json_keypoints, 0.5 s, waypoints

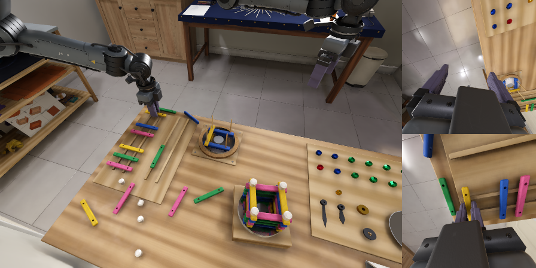R 144 -96 28, 0 0 -100, 45 -89 0, 13. L 594 270 220, 0 0 -100, 0 -100 0, 94. Base. Camera 705 -351 556, -48 44 -76, 70 71 -3
{"right": {"points": [143.6, -96.7, 147.8, 136.6, -81.6, 27.8, 151.7, -111.1, 27.8]}, "left": {"points": [593.6, 269.5, 339.7, 593.7, 212.5, 219.7, 593.6, 326.5, 219.7]}, "base": [0.0, 0.0, 0.000]}

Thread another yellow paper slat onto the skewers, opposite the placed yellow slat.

{"right": {"points": [208.3, -78.1, 210.7, 197.7, -67.1, 90.8, 218.9, -88.4, 90.7]}, "left": {"points": [593.5, 269.5, 339.4, 593.5, 212.5, 219.4, 593.5, 326.5, 219.4]}, "base": [0.0, -0.1, 0.000]}
